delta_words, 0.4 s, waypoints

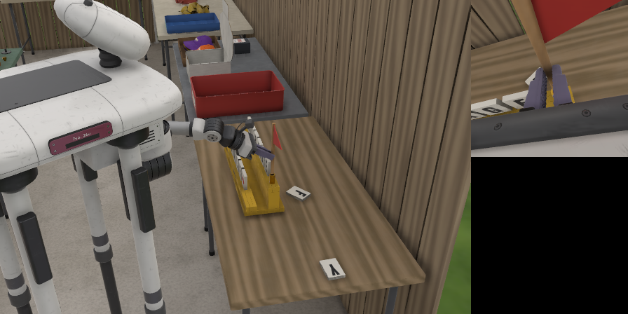R 105 888 1522, 86 50 9, 11 -1 -99, 10. Base. Camera 1120, -1 51 86, 100 2 0

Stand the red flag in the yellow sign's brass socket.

R right 2 down 8 away 2 tipaway 0 close 10 B500500500
